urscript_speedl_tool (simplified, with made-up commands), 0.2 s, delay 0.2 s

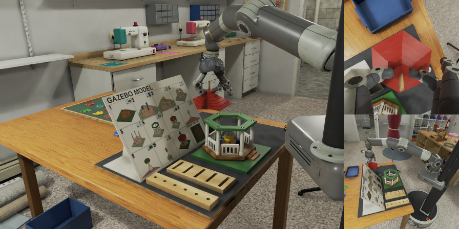R 163 366 1350, -5 99 13, 93 0 36, 30, tips 0 -29 157, 30 104 172, 0 25 160, -30 96 176. Base. Camera 527, -1 33 94, 100 4 0

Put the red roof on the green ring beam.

speedl(in_tool([-0.210, -0.038, -0.095, -0.02, 0.01, -0.05]), a=5)
rq_move(229)
set_thumb([0.000, 0.000, 0.000])
set_index([0.000, -0.010, 0.002])
set_middle([0.000, 0.000, 0.000])
set_ring([0.000, 0.000, 0.000])
set_base([0.000, 0.000, 0.00])
